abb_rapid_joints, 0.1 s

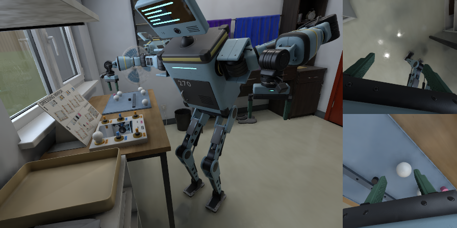R joints 123 112 -93 78 -92 90 -54, 211 -770 118, -1 -1 -100, 35 -94 0, 63. L joints 82 124 -56 141 -76 76 -134, 237 460 171, -1 0 -100, 41 -91 -1, 110. Torso joints 363. Base. Camera 927 646 474, -64 -66 -39, -69 72 -9
T_ROB_R: MoveAbsJ [122.8,112.0,-92.6,78.0,-91.7,90.1,-54.4], vmax, fine, tool0;
T_ROB_R: g_MoveTo 62.7;
T_ROB_L: MoveAbsJ [81.9,124.5,-55.5,141.2,-75.8,75.7,-134.4], vmax, fine, tool0;
T_ROB_L: g_MoveTo 110.0;
Set_torso [363.4];
Set_base [0.0,0.0,0.0];

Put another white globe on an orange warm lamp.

T_ROB_R: MoveAbsJ [122.3,111.8,-96.6,75.3,-90.8,85.4,-59.8], vmax, fine, tool0;
T_ROB_L: MoveAbsJ [82.0,124.6,-55.3,141.2,-75.6,75.9,-134.5], vmax, fine, tool0;
Set_torso [362.4];
